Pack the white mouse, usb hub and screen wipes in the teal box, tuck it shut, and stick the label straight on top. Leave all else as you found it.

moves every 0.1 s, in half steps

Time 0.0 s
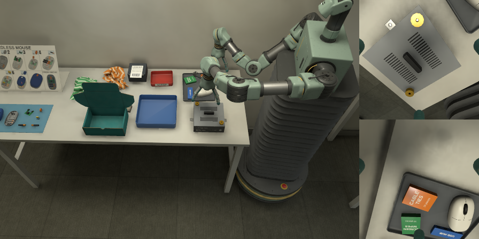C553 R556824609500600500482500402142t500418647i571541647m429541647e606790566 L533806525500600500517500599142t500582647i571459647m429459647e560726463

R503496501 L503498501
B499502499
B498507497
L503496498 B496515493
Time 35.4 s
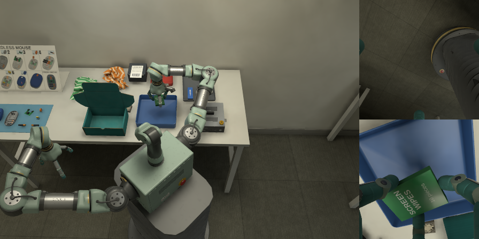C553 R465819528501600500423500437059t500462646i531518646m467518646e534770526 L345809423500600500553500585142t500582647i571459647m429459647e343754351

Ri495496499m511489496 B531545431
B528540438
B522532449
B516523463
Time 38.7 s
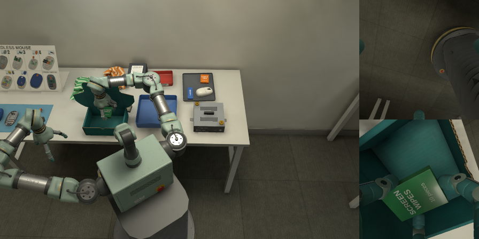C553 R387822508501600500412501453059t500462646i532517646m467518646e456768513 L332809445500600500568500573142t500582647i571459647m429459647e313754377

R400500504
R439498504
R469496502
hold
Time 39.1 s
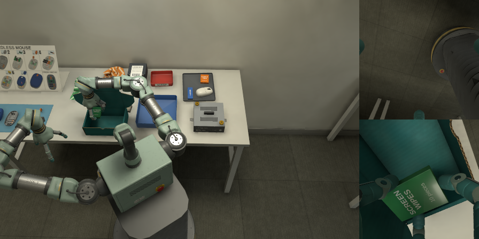C553 R374822509501600500412501453059t500462646i532517646m467518646e444768507 L332809445500600500568500573142t500582647i571459647m429459647e313754377

hold
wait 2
Ri495497499
hold
R506498499
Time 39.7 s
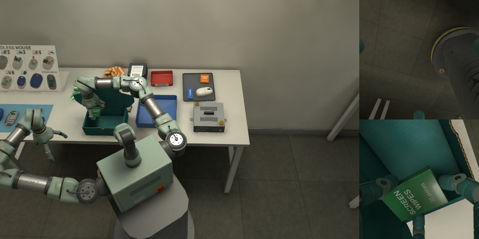C553 R373822509500600500412501453059t500462646i532517646m467518646e443767506 L332809445500600500568500573142t500582647i571459647m429459647e313754377

R507498500
hold
hold
hold
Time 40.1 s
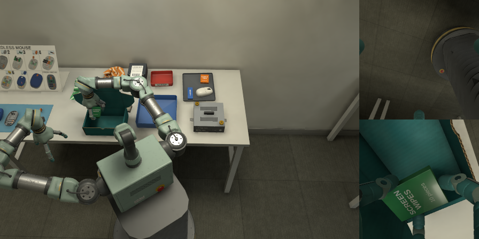C553 R373822509500600500412501453059t500462646i532518646m467518646e444768507 L332809445500600500568500573142t500582647i571459647m429459647e313754377

R504516502
R506538506
R506566506
R507584503
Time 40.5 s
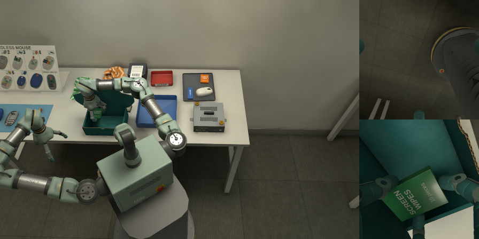C553 R374829510500600500412501453059t500462646i532518646m467518646e444771507 L332809445500600500568500573142t500582647i571459647m429459647e313754377

R505590501
R504586500
R504570500
R503554498
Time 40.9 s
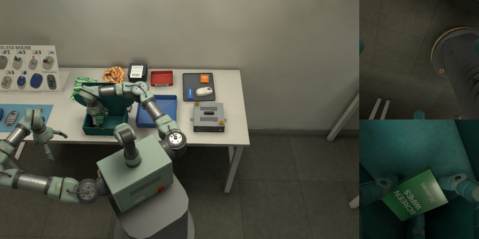C553 R374842510501600500412501453059t500462646i532518646m467518646e444779508 L332809445500600500568500573142t500582647i571459647m429459647e313754377

R503542498
R503534498t500508498i497497499m508492498
R502524499t500503500i499499500m503497500
Rt500499500i501500500m499500500
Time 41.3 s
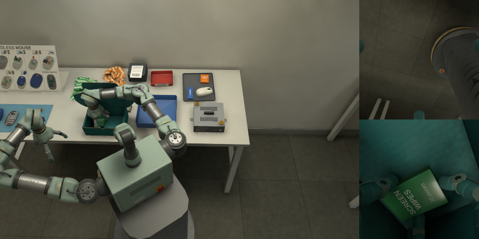C553 R374847510500600500412501453060t500461647i532518646m466519647e444783509 L332809445500600500568500573142t500582647i571459647m429459647e313754377

Rt500498500i502501500m498501500
Rt500497500i503502500m498501500
hold
hold
hold
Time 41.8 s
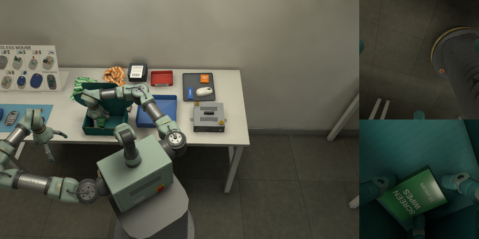C553 R374848510500600500412501453066t500458647i535519646m465520647e444784508 L332809445500600500568500573142t500582647i571459647m429459647e313754377

Rm499501500
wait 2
R504480500t500501500m499500500 Lt500498501i497502501m503502501
R504460500m499500499 Lt500492503i490506504m510506504
R504434500i501501500 Lt500496501i497502501m503502501
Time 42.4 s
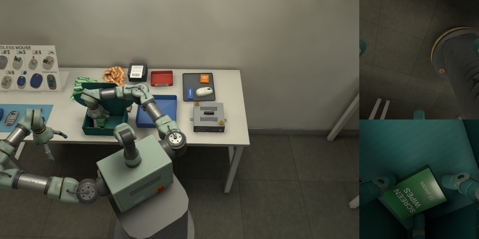C553 R374846510500600500412501453066t500458647i535519646m464520646e444783509 L332809445500600500568500573141t500579648i568461648m432461648e313754377

R503414498m500501500 Lt500491502i488507503m512507503
R509384499 Lt500502498i502499498m498499498
R522366498500498500500 Lt500500498i501499498m499499498
R567384495498494501500 Lt500500498i503498497m497498497
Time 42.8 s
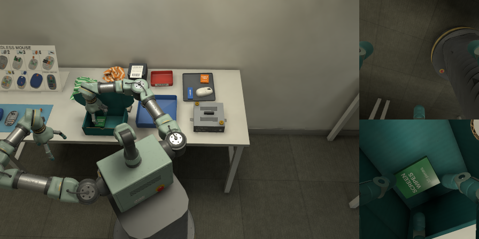C553 R374831510500600500412500453067t500459647i536520646m464521646e445773508 L332809445500600500568500573133t500576647i564463648m436463648e313754377

R615420490498490501500 Lt500496499i499500498m501500498
R656460488500486500500 Lt500495499i498501499m502501499
R677482488500484500500 Lt500495500i496502500m504502500
R683490486500484500500 Li496503500m504503500
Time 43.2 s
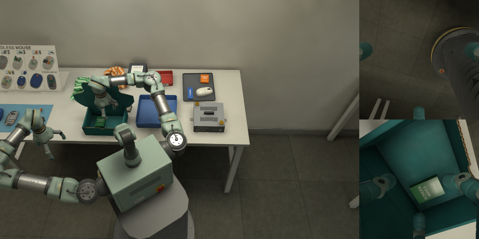C553 R393821509500600501415500448067t500459647i536520646m464521646e464766516 L332809445500600500568500573126t500570646i562464647m438464647e313754377

R685494485499484498500 Lt500498500i496503500m504503500
R684496493499484498500 Lt500498500i496503500m504503500
R683498507499482498500 Lt500494500i496502500m504502500
R680498528499482498500 Lt500497500i495502500m505502500
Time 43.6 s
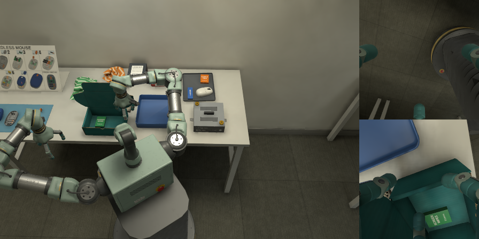C553 R421820509499600501420500441067t500459647i536520646m464521646e491767520 L332809445500600500568500573115t500566647i557468647m443468647e313754377

R674498550499482498500 Lt500494500i495502500m505502500
R664498572499484498500 Lt500498500i496503500m504503500
R656496589499484498500 Lt500494500i496503500m504503500
R652496598499484498500 Lt500498500i496503500m504503500
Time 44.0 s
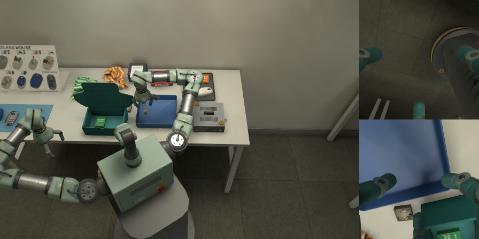C553 R446820518500600500425500433067t500459647i536520646m464521646e517767516 L332809445500600500568500573104t500561647i552470646m448470646e313754377

R649496605500484500500 Lt500494500i495502500m505502500
R650496606500484500500 Lt500498500i496502500m504502500
R648496607502484499500 Lt500494500i495503500m505503500
R647498606502482499500 Lt500498500
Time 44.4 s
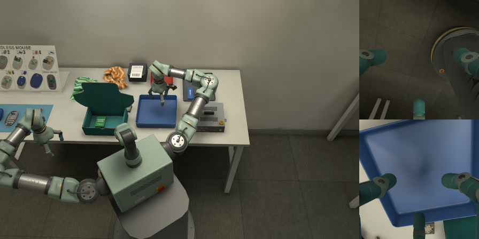C553 R469820535499600500431499428067t500459647i536520646m464521646e534769509 L332809445500600500568500573093t500556647i546473646m454473646e313754377

R647498606502482499500 Lt500494500i496503500m504503500
R647496606502482499500 Lt500498500i497502500m503502500
R647496606502484499500 Lt500497500i495502500m505502500
R647496606501484497500 Lt500496500
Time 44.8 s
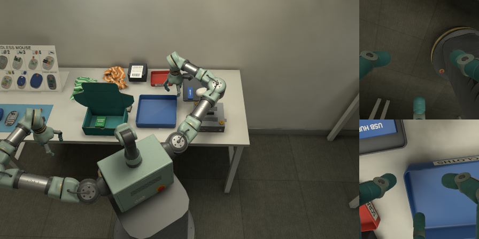C553 R491820552499600500438499422067t500459647i536520646m464521646e543770504 L332809445500600500568500573083t500552647i542476646m458476646e313754377

R643504603501484497500 Lt500495500i496502500m504502500
R626526590502482499500 Lt500495500i497502500m503502500
R603550571502482499500 Lt500495500i496503500m504503500
R567570546502484499500e490520511 Lt500495500
